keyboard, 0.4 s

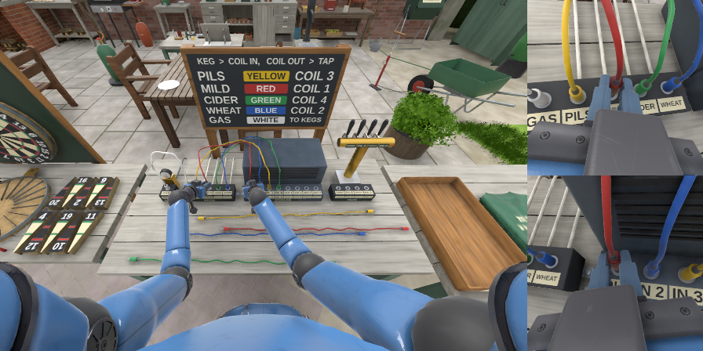R -67 769 575, -21 60 77, 97 0 26, 15. L -292 768 574, 21 60 77, 97 -1 -26, 15. Base. Head 0 50. Camera 877, 0 77 64, 100 0 0

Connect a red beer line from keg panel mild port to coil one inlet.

R> f7 w1 x15 L> a1 f8 w1 x15
